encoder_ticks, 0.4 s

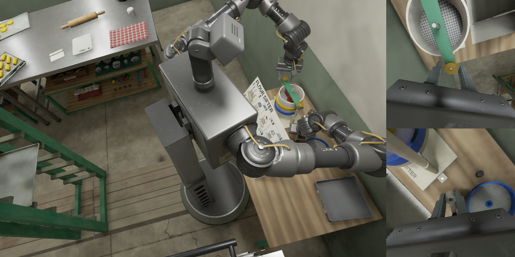R joints 80 30 -116 113 -46 -30 117, 473 -147 57, 23 23 -95, 71 -70 0, 23. L joints 109 7 -126 94 -56 16 -138, 548 92 206, 0 0 -100, -71 70 0, 40. Torso joints 880. Base. Camera -109 -432 1154, 10 48 -87, 87 -46 -15
2959,2392,729,3332,1520,1708,3380,23,3285,2123,619,3116,1415,2227,478,40,880,0,0,2048

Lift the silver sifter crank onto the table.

2899,2390,726,3272,1579,1696,3306,0,3285,2123,619,3116,1415,2227,478,40,880,0,0,2048
